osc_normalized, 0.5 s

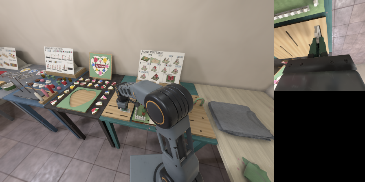R 440 235 97, 0 0 -100, -96 26 0, 6. Base. Camera 24 164 630, 75 -3 -66, -4 -100 0

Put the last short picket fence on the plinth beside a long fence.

[-0.204, -0.715, 0.091, -0.005, -0.005, 0.013, 1.00, 0.000, 0.000, 0.000]
